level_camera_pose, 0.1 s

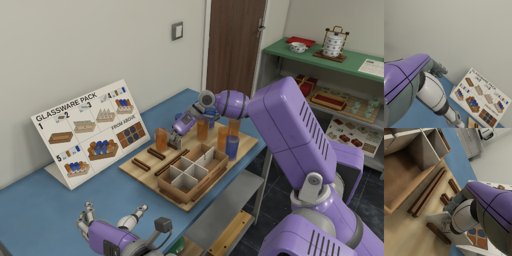R -43 746 1005, -34 90 27, -61 0 -79, 0, tips 15 39 124, 24 54 125, 6 54 125, -10 40 60. L -149 498 416, -7 33 94, 100 5 6, 96, tips 15 12 123, 21 -106 124, 4 -106 125, -13 -107 122. Base. Camera 815, 2 56 83, 100 -3 0
R489687501466590527439500421000t500500500i500500500m500500500r500500500 L463624354493533594600505506096t500500500i500500500m500500500r500500500 B500500500

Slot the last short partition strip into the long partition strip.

R490678501465590527439500421000t501511496i499495498m499495498r500501497
